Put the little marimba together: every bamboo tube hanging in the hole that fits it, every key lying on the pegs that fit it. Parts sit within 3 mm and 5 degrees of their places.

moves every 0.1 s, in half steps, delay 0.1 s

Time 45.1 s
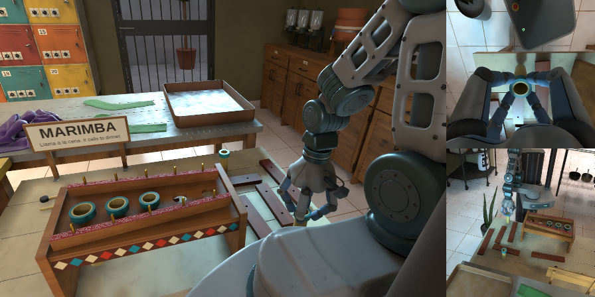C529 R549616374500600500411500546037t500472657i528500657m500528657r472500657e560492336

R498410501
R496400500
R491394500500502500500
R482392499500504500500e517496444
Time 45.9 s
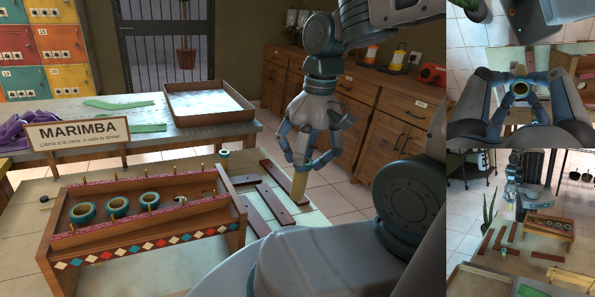C529 R540577374500600500414500551037t500472657i528500657m500528657r472500657e568490311

R406444495500510500500
R397460495500510500500
R393472495498510501500
R393478495498510501500
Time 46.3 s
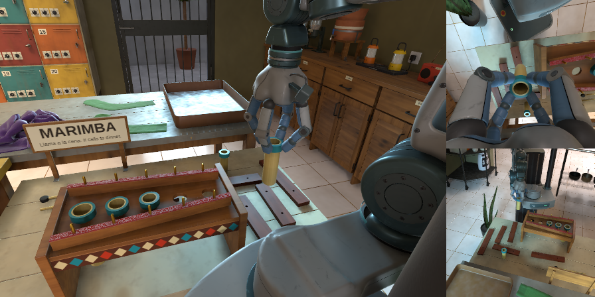C529 R521566373501600501418500557037t500472657i528500657m500528657r472500657e568490318

R392480493499510503500
R392482493501510502500
R392484493501510502500
R390490494500510500500
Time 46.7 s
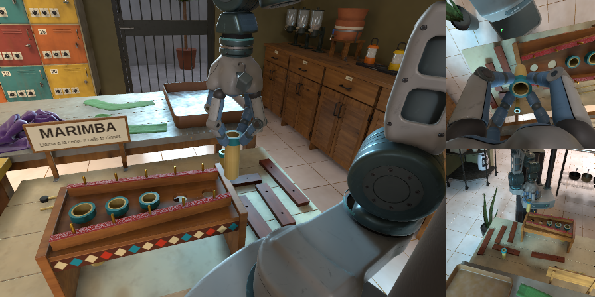C529 R499562372501600500423500563037t500472657i528500657m500528657r472500657e560490330

R393504495498512501500
R397522495499512503500
R417542495501510502500
R444556496501508502500e449514514
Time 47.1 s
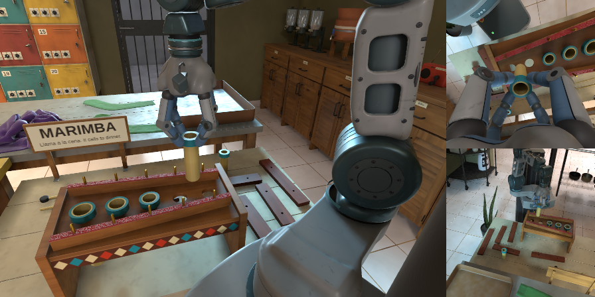C529 R477564370501600500428501570037t500472657i528500657m500528657r472500657e544491341

R471558499501508502500
R491546500501506502500
R501530502501504502500
R501512502
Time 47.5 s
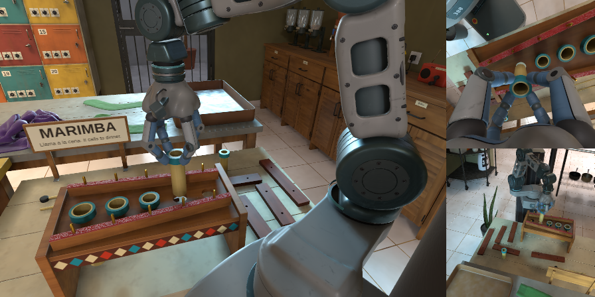C529 R471575370501600500432500573037t500472657i528500657m500528657r472500657e536493344

hold
hold
hold
R500510500
R499520498501498502500
